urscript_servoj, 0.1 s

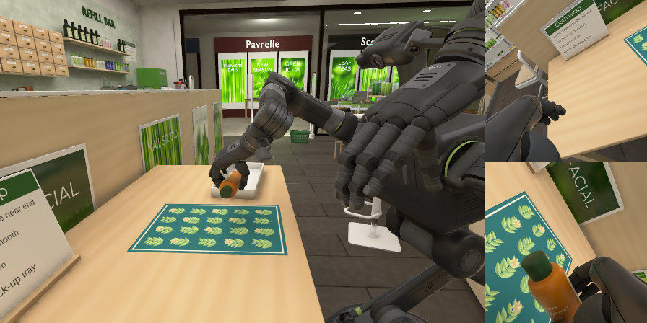R joints 135 12 -109 94 -100 97 -95, 557 -77 99, -8 -38 -92, 96 -27 2, 37, tips 15 19 124, 21 70 125, 4 73 125, -12 72 122, -28 68 110. L joints 148 75 -87 116 95 -97 41, 429 341 238, 0 0 -100, -100 0 0, 96, tips 15 12 123, 21 -106 124, 4 -106 125, -13 -107 122, -28 -104 102. Torso joints 126. Base. Camera 649 594 350, -18 -95 -26, -98 19 -1
servoj([2.3494, 0.2026, -1.9110, 1.6428, -1.7424, 1.7004, -1.6647]) # right
rq_move(156) # right
set_thumb([0.015, 0.019, 0.124]) # right
set_index([0.021, 0.070, 0.125]) # right
set_middle([0.004, 0.073, 0.125]) # right
set_ring([-0.012, 0.072, 0.122]) # right
set_little([-0.028, 0.068, 0.110]) # right
servoj([2.5900, 1.3170, -1.5241, 2.0262, 1.6665, -1.7012, 0.7172]) # left
rq_move(0) # left
set_thumb([0.015, 0.012, 0.123]) # left
set_index([0.021, -0.106, 0.124]) # left
set_middle([0.004, -0.106, 0.125]) # left
set_ring([-0.013, -0.107, 0.122]) # left
set_little([-0.028, -0.104, 0.102]) # left
set_torso([0.126])
set_base([0.000, 0.000, 0.0000])

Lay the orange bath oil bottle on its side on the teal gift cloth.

servoj([2.2961, 0.1017, -1.9386, 1.6164, -1.7424, 1.7143, -1.6316]) # right
rq_move(196) # right
set_thumb([0.015, 0.040, 0.119]) # right
set_index([0.021, 0.058, 0.122]) # right
set_middle([0.004, 0.065, 0.123]) # right
set_ring([-0.012, 0.069, 0.121]) # right
set_little([-0.028, 0.067, 0.110]) # right
servoj([2.5903, 1.3157, -1.5239, 2.0271, 1.6673, -1.7013, 0.7192]) # left
set_base([0.000, 0.000, 0.0003])
